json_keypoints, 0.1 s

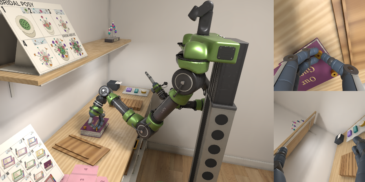R 318 -353 292, 59 -79 16, -35 -43 -83, 126, tips 0 -83 141, 12 82 142, -12 82 142. L 589 56 73, 0 0 -100, 62 78 0, 4, tips 0 12 143, 12 -10 146, -12 -8 146. Base. Camera 155 1094 760, 17 -92 -36, -98 -20 6
{"right": {"points": [247.8, -257.6, 272.2, 343.9, -321.3, 352.5, 292.7, -384.2, 231.0], "thumb": [0.0, -83.3, 140.6], "index": [11.5, 82.0, 141.9], "middle": [-11.5, 82.3, 141.9]}, "left": {"points": [589.5, 56.1, 193.1, 597.0, 65.3, 73.1, 582.0, 46.6, 73.1], "thumb": [0.0, 11.8, 143.4], "index": [11.5, -10.5, 146.0], "middle": [-11.5, -8.2, 145.9]}, "base": [0.0, 0.0, 0.000]}

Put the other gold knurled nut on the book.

{"right": {"points": [247.9, -257.7, 272.1, 343.9, -321.4, 352.4, 292.8, -384.3, 230.9], "index": [11.5, 81.6, 142.3], "middle": [-11.5, 81.8, 141.7]}, "left": {"points": [589.2, 55.7, 191.3, 595.4, 63.3, 71.3, 582.9, 47.7, 71.3], "thumb": [0.0, -7.4, 134.3], "index": [11.5, 10.4, 135.1], "middle": [-11.5, 11.7, 135.0]}, "base": [-0.1, -0.1, 0.000]}
